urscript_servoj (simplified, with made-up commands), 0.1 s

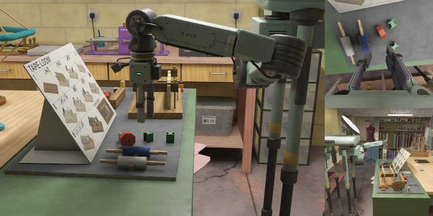R joints -100 106 73 107 68 100 -5, 551 303 980, 1 -2 -100, -11 -99 2, 38. Torso joints 618. Base. Camera 400 1306 1306, 9 -95 -29, -100 -10 0
servoj([-1.7495, 1.8517, 1.2759, 1.8682, 1.1936, 1.7455, -0.0832])
rq_move(173)
set_torso([0.618])
set_base([0.000, 0.000, 0.0000])

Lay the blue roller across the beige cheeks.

servoj([-1.7333, 1.8380, 1.3423, 1.7868, 1.2589, 1.7238, -0.0903])
set_base([0.000, 0.000, -0.0002])
